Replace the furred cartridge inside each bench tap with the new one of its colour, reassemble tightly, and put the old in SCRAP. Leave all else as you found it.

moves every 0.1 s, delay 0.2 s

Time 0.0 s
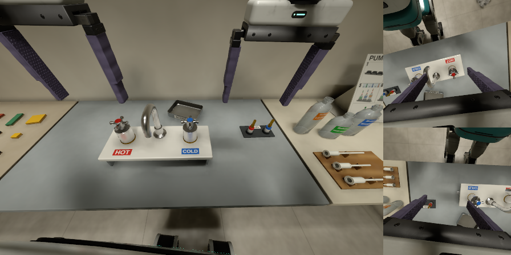C546 R539547320500600500400500509128e598492275 L447541315500600500400500508128e392484264

hold
B501500505
B504500519
B509500536
R498500501 B512501550
L498501500 B514501559
R499500500 L498500499 B515501563
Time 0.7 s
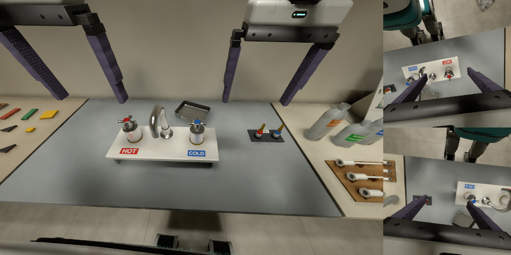C546 R538547320500600500400500509128e599492273 L447541315500600500400500508128e393484266

B515501561
B512500552
B509500539
B505500522
R501500499 L501500500
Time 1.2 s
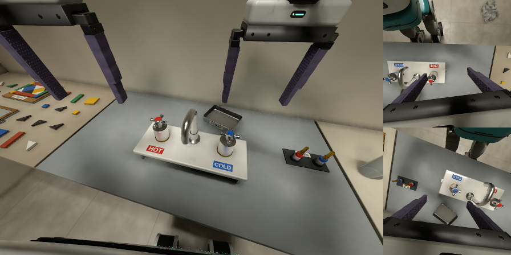C546 R538547320500600500400500509128e597492275 L447541314500600500400500508128e392484264

L502500501
hold
L500500500
hold
hold
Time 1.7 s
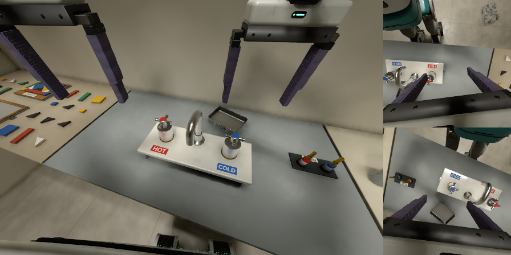C546 R538547320500600500400500509128e598492275 L447541315500600500400500508128e392484264

R501500500
hold
R500500500
hold
R500500500
L498499500500499500500
L495498500501498500500
L492498501501497500500
L489497501501495499500
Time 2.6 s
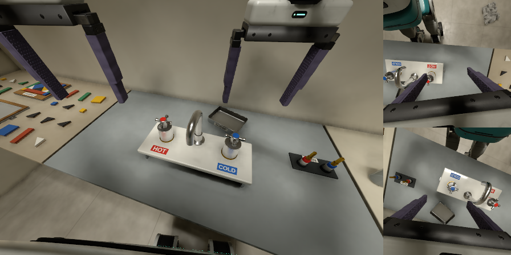C546 R539547320500600500400500509128e598492275 L446541315500600500400500508128e392484264

L485495500502493499500e492501487
L482494499503492499500e491501483
L480494499503491498500e489504483
L477494499502489497500e487507483
L475495498502488497500e486508482
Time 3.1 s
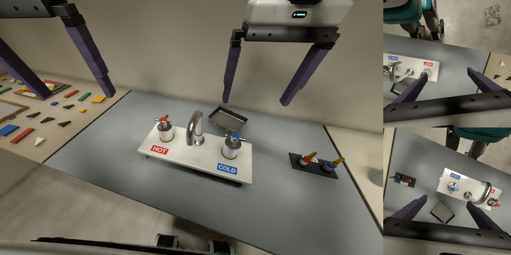C546 R539547320500600500400500509128e598492275 L438538315502600505400502495128e386485257

L473496496503488497500e485510480
L473497495503488496500e484513479
L473498494502487495500e484516480
L474500493501487494500e484519480
L475503493501487493500e484522481
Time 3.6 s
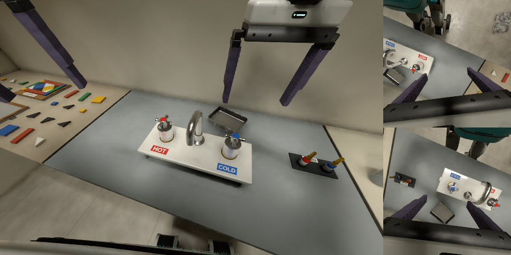C546 R539547320500600500400500509128e598492275 L425536313508599510404510475128e379491248

L477506493501487493500e484525483
L481508493500488492500e485527486
L485510494500490491500e486529489
L489513495499491491500e487531493
L494514496498492491500e489532498
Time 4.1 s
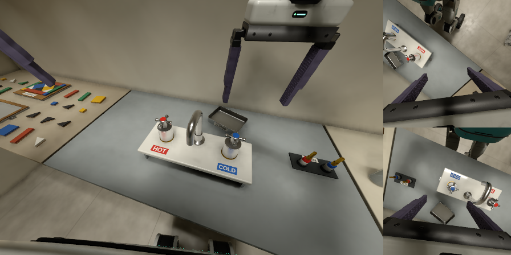C546 R539547320500600500400500509128e598492275 L412538309519597515415524452128e370504238

L499515499498494491500e491532502
L504515501498496491500e493532508
L509514502497497492500e495529512
L514513504497499493500e497527518
L518512506497501494500e499527522
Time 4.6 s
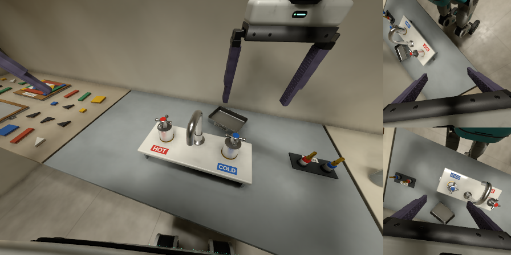C546 R539547320500600500400500509128e598492275 L410546308535592516429538441128e364523238

L522510507498503495500e502525525
Re499499500 L526508507498506497500e504520529
L531506508499510498500e506514534
L538505510501515498500e509510539
L538505510502518499500e511504536
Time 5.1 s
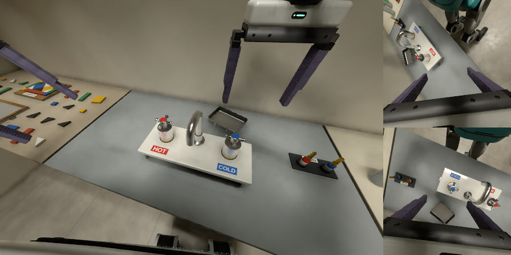C546 R539547320500600500400500509128e598492275 L420552311545589511431542441128e364537249

L536504507503519501500e512498534
L536503505504519502500e513493532
Re500501499 L534502503504519504500e515488529
L531501502504518505500e516484527
L528501501504517506500e516481524
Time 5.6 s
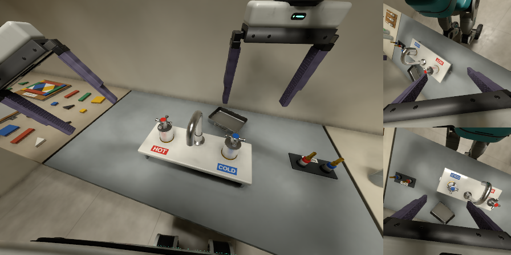C546 R539547320500600500400500509128e598492275 L443555316545589497414542472128e372537274

L525502501505516507500e517480522
L521501500505514508500e516479518
L517501500504512509500e516476515
L513501500504511509500e516475512
L510501501504510509500e515476509
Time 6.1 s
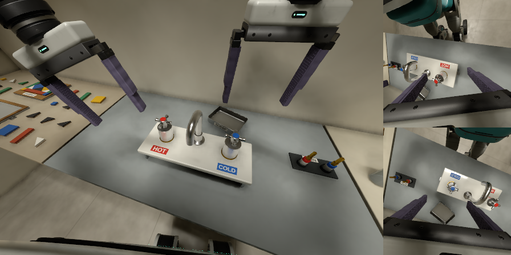C546 R539547320500600500400500509128e597491275 L456555316532595493405532502128e380527284

L507501501504509509500e514477506
L505501501504508508500e513479504
L503500502503506507500e512481503
L501500502503505507500e510483502
L500500502502504506500e509485501
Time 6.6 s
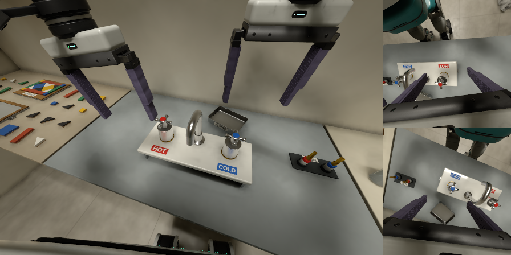C546 R539547320500600500400500509128e597491275 L461556317513599496403514522128e389514289

L499500501502503505500
L499500501502502504500e506490499
L500499501501502503500
L500499501
hold
